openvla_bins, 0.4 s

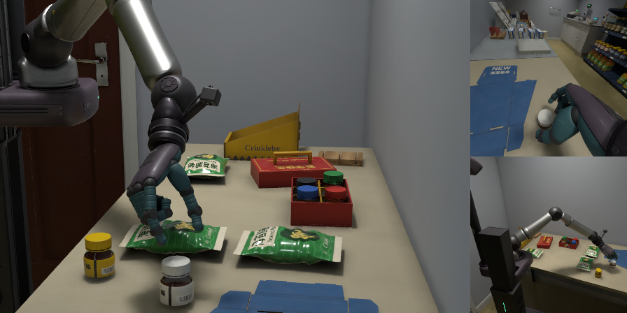R -84 108 1000, 38 92 -9, -63 19 -75, 41, tips 15 8 125, 15 85 126, 6 44 74, -10 40 66, -21 39 59. Base. Camera 458, 0 -97 -24

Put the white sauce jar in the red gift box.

126 135 127 128 127 128 110 128 128 128 128 128 128 128 128 128 128 128 128 128 128 128 128 128 128
